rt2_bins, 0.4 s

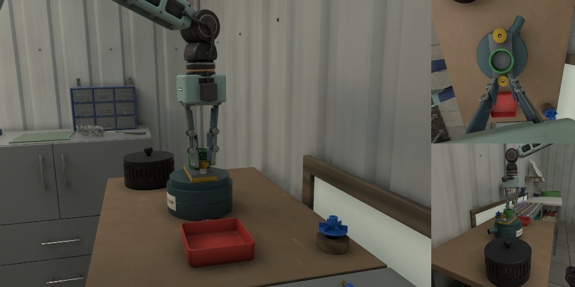R 559 132 144, 0 0 -100, 98 20 0, 27. Camera 409 -653 326, 22 96 -19, 97 -23 -2

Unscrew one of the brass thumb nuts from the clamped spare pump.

0 128 128 128 128 128 134 255
